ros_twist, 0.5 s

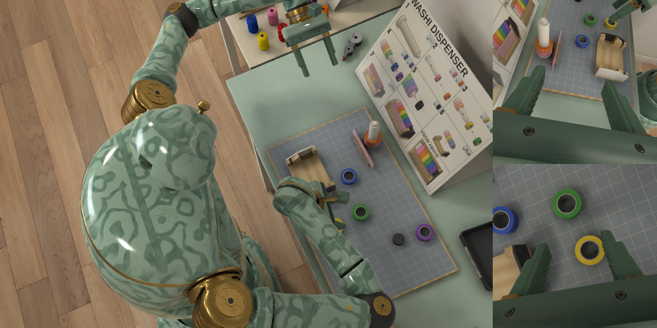R 392 -68 75, 47 -7 -88, -16 -99 0, 59. L 499 262 199, 0 -82 -57, -100 0 1, 66. Base. Camera 189 -494 1469, 3 42 -91, 92 -36 -13

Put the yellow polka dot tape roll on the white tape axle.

right_twist: {linear: {x: -0.010, y: -0.013, z: -0.005}, angular: {x: 0.00, y: 0.00, z: 0.00}}
right_gripper: {position: 0.059}
left_twist: {linear: {x: 0.000, y: 0.000, z: 0.000}, angular: {x: 0.00, y: 0.00, z: 0.00}}
left_gripper: {position: 0.066}
cmd_vel: {linear: {x: 0.000, y: 0.000}, angular: {z: 0.000}}
